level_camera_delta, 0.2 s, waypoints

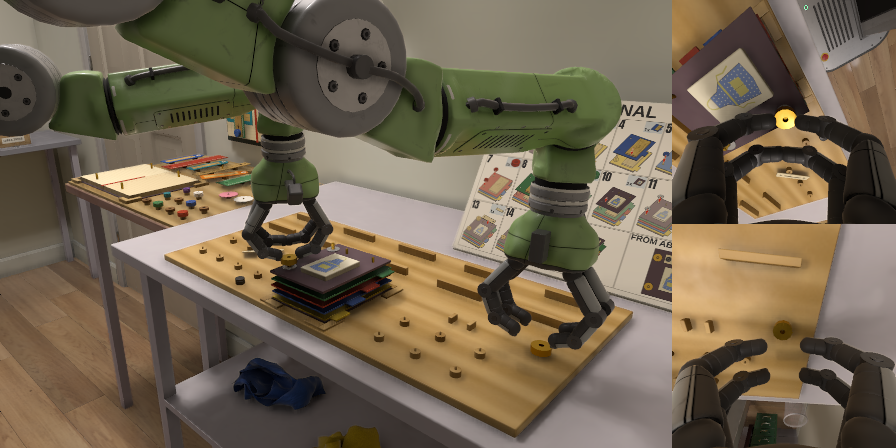R 225 339 566, -6 100 -7, 79 0 -61, 32, tips 18 -24 131, 18 24 131, -18 24 130, -18 -23 131. L -77 311 765, -2 100 8, -97 0 -22, 17, tips 18 18 131, 18 -16 131, -18 -7 127, -18 5 127. Base. Camera 1183, -1 33 94, 100 2 0

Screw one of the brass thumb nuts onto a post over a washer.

R500500500500500500501t500500500i500500500m500500500r500500500 L508502500500556501485t500488494i500519489m500507496r500493496 B500500500
